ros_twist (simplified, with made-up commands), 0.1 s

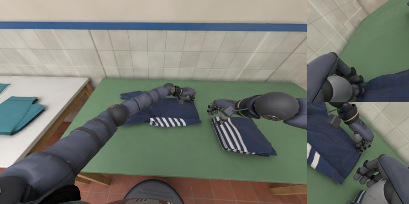R 439 -234 133, 1 0 -100, 97 26 1, 40, tips 15 19 124, 21 74 125, 4 75 125, -13 75 121, -27 77 109. L 656 -186 24, 18 -38 -91, -40 82 -42, 0, tips 14 -45 125, 22 -51 126, 4 -53 127, -12 -47 122, -27 -49 109. Head 7 46. Camera 130 10 521, 69 8 -72, 12 -99 0

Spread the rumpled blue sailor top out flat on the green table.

right_twist: {linear: {x: 0.014, y: 0.006, z: -0.010}, angular: {x: 0.00, y: 0.00, z: 0.05}}
right_gripper: {position: 0.038}
right_thumb: {thumb_x: 0.000, thumb_y: 0.024, thumb_z: 0.000}
right_index: {index_x: 0.000, index_y: -0.020, index_z: 0.002}
right_middle: {middle_x: 0.000, middle_y: -0.033, middle_z: -0.002}
right_ring: {ring_x: 0.000, ring_y: -0.030, ring_z: 0.000}
right_little: {little_x: 0.000, little_y: -0.030, little_z: 0.000}
left_twist: {linear: {x: 0.000, y: 0.003, z: -0.001}, angular: {x: -0.04, y: -0.05, z: -0.04}}
left_gripper: {position: 0.000}
left_thumb: {thumb_x: 0.000, thumb_y: 0.000, thumb_z: 0.000}
left_index: {index_x: 0.000, index_y: 0.000, index_z: 0.000}
left_middle: {middle_x: 0.000, middle_y: 0.000, middle_z: 0.000}
left_ring: {ring_x: 0.000, ring_y: 0.000, ring_z: 0.000}
left_little: {little_x: 0.000, little_y: 0.000, little_z: 0.000}
head: {pan: 0.00, tilt: 0.00}
